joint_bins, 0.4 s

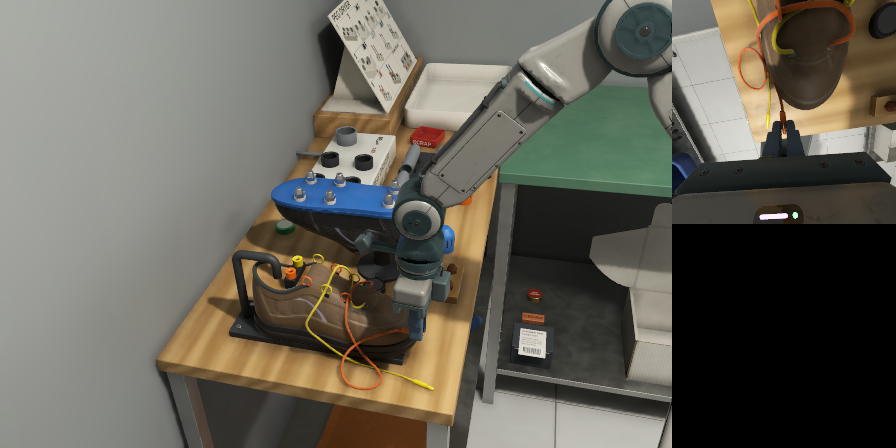R joints 4 34 15 111 -14 37 8, 532 72 86, 1 1 -100, 21 -98 -1, 7. Torso joints 560. Camera 184 746 786, 49 -68 -55, -83 -55 -6

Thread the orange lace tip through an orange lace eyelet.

124 144 118 150 115 94 127 1 128
